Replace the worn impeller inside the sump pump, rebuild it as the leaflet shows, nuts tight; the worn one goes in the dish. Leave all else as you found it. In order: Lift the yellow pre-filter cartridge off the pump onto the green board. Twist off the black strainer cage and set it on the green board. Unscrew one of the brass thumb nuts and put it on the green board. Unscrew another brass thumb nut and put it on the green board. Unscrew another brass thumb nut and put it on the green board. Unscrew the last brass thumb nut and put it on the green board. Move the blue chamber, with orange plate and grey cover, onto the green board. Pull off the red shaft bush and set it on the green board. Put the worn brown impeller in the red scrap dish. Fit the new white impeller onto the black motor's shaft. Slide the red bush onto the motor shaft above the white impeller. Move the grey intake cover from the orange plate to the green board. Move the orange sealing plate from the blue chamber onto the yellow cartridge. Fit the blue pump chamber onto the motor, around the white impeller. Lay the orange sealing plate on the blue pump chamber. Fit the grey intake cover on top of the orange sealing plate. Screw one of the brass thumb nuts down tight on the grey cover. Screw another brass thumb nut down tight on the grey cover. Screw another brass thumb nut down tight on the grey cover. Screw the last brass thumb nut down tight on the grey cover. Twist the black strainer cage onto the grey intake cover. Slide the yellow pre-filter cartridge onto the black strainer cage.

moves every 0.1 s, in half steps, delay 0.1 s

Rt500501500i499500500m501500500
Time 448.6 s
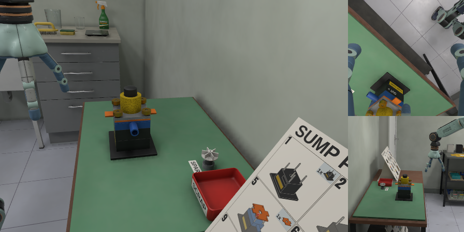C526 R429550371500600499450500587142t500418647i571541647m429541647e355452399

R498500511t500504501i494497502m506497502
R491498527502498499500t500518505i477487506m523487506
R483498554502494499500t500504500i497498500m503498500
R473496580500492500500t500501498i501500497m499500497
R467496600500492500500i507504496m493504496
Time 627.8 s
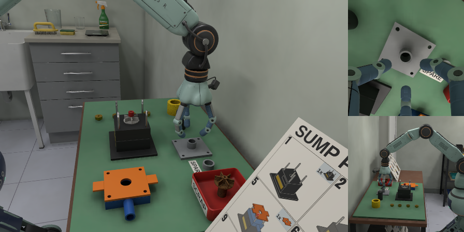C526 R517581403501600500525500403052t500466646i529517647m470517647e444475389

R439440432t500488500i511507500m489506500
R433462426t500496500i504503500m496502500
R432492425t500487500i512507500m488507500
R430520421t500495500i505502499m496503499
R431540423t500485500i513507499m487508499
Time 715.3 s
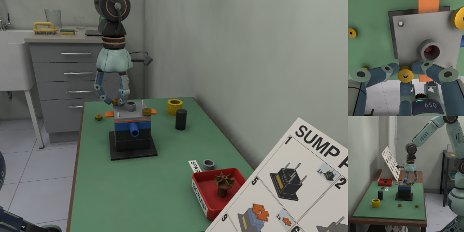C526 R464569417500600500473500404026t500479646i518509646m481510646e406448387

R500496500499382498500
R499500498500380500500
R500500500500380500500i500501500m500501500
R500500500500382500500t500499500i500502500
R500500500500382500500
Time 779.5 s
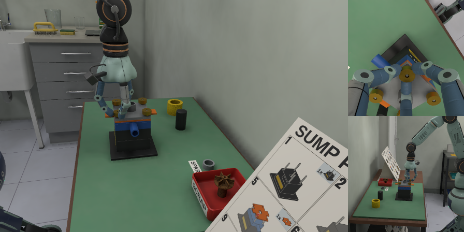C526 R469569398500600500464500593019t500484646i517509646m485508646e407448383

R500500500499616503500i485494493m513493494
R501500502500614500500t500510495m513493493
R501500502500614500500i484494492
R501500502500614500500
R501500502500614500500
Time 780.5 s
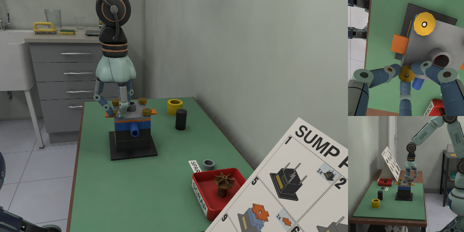C526 R468569398500600500600500490019t500483646i517508646m485507646e407448383

R504500500500616500500
R504500500500616500500
R504500500500612500500
R503500498500614500500
R503500498500614500500
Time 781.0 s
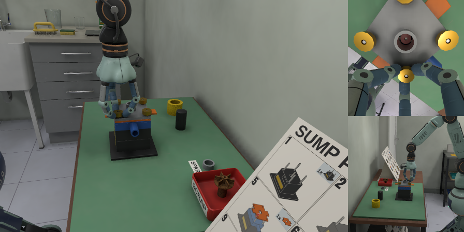C526 R468569398500600500538500408019t500483646i515509646m484506647e407448383

R503500498500614500500
R503500498500614500500i487494494m515495493
R503500498500606500500
R503500498500566500500
R502500496500524500500
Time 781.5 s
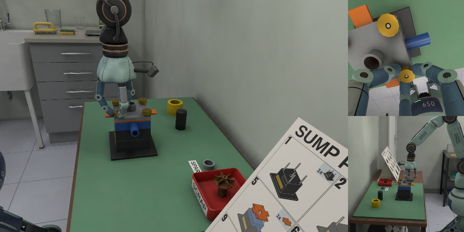C526 R468569399500600500435500424019t500483646i516509646m484508647e407448383

Ri485496493m514492493
hold
Rt500508497i488497495m510494495
Rt500503499i496499499m504498499
Rt500499500i501500500m499501500
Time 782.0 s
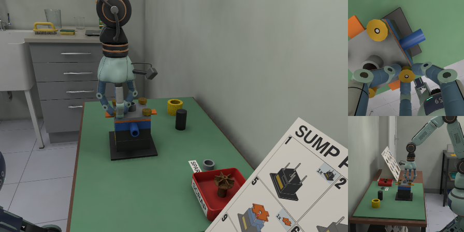C526 R468569399500600500431500427020t500483646i516509646m484508647e407448383

Rt500497500i503502500m498502500
Rt500496500i504502500m497502500
Ri503502500
R500500500m499501499
hold
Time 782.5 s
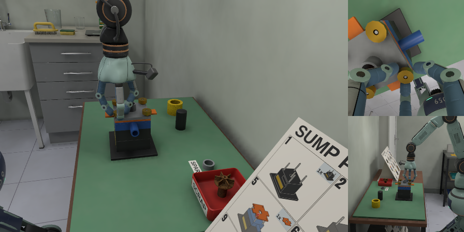C526 R469569398500600500431500427029t500478647i520511646m480511647e407448383

Rm499501500
Rt500499500m499501500
Ri500501500
Rm500501500
hold
R500496500
R500478500
R502458503t500494500i505503500m495503500
R517456515500494500500t500492500i506504500m494504500
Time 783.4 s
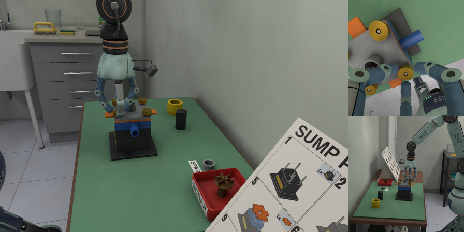C526 R469565398500600500431500427033t500476647i521512646m479512647e404447382

R538468533500484500500t500495500i505503500m496503500
R562490555500476500500t500494500i506503500m495503500
R583504573500470500500m496502500
R590512580500468500500
R590518580500466500500i501501500
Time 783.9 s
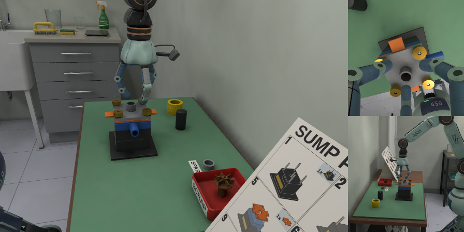C526 R484561412500600500447500415049t500467647i528516646m472516647e413451387

R584528574502466499500
R580538572502466499500
R577548567502468499500
R572556563501468497500
R557548551501474497500
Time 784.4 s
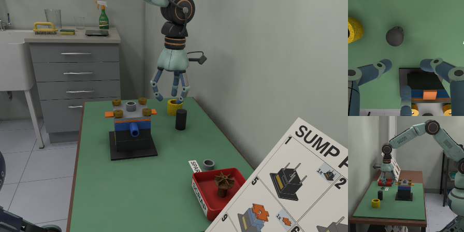C526 R507572433499600499479499402051t500466647i529517646m471517647e437472401

R541534538502480499500
R521518517503488498500
hold
hold
hold
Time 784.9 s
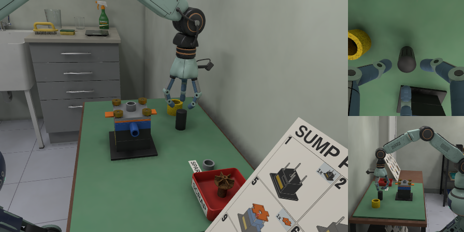C526 R513577438500600500488500401051t500466647i529517646m471517647e442479405

R503522501t500501500m501499500
R504544500t500506498i493496498m507496498
R503548498t500505500i496498500m504497500
R501542497t500504500m504498500
R500524500t500503501i498499501m503498501
